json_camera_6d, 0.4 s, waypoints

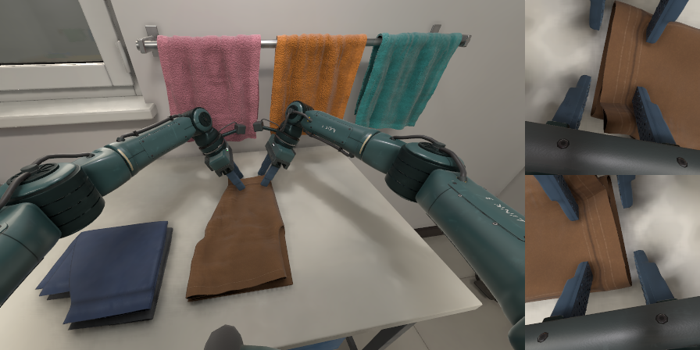R 3 6 632, -45 78 43, -17 -55 82, 47. L -69 16 622, 45 69 56, 17 55 -82, 47. Base. Camera 1188, 0 -80 -60
{"right": {"position": [0.003, 0.006, 0.632], "rotation": [-0.875, -0.299, -0.381, -0.169, -0.549, 0.818], "gripper": 0.047}, "left": {"position": [-0.069, 0.016, 0.622], "rotation": [0.878, -0.461, -0.132, 0.168, 0.553, -0.816], "gripper": 0.047}, "base": [0.000, 0.000, 0.000]}

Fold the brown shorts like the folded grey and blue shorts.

{"right": {"position": [0.001, 0.010, 0.634], "rotation": [-0.875, -0.298, -0.381, -0.169, -0.550, 0.818], "gripper": 0.047}, "left": {"position": [-0.066, 0.020, 0.625], "rotation": [0.878, -0.461, -0.132, 0.168, 0.553, -0.816], "gripper": 0.048}, "base": [0.000, 0.000, 0.000]}
